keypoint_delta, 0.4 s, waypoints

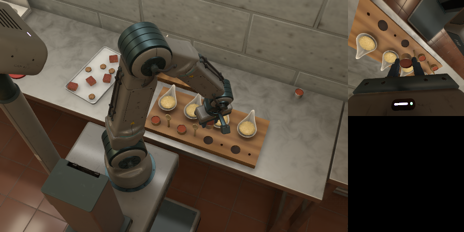R 105 1127 683, -6 99 16, -92 0 -39, 34. Base. Camera 1279, -1 85 53, 100 1 0

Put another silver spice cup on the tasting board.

R504576495496501498504501501 B500500500
